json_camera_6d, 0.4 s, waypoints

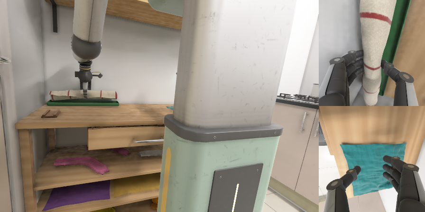R 161 -66 945, -19 90 39, -38 -43 82, 53, tips 0 -37 145, 23 35 147, 0 34 147, -23 35 147. L -456 -82 978, -21 86 47, 34 51 -79, 35, tips 0 28 145, 23 -26 147, 0 -25 146, -23 -24 146. Base. Camera 1014, 8 -98 -19
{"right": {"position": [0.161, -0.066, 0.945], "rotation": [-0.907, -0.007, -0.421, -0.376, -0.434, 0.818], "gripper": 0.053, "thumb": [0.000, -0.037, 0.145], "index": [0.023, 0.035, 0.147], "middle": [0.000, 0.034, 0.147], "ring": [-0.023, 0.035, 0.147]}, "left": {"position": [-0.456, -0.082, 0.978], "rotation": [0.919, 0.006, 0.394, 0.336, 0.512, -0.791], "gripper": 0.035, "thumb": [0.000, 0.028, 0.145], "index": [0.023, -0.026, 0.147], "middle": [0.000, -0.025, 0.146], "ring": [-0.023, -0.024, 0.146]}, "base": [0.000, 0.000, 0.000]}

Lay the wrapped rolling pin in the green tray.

{"right": {"position": [0.162, -0.065, 0.945], "rotation": [-0.907, -0.010, -0.421, -0.376, -0.430, 0.820], "gripper": 0.054, "thumb": [0.000, -0.037, 0.145], "index": [0.023, 0.035, 0.147], "middle": [0.000, 0.034, 0.147], "ring": [-0.023, 0.034, 0.146]}, "left": {"position": [-0.457, -0.045, 0.982], "rotation": [0.920, 0.007, 0.392, 0.343, 0.468, -0.814], "gripper": 0.021, "thumb": [0.000, 0.004, 0.136], "index": [0.023, -0.012, 0.143], "middle": [0.000, -0.012, 0.143], "ring": [-0.023, -0.012, 0.142]}, "base": [-0.001, 0.000, 0.000]}
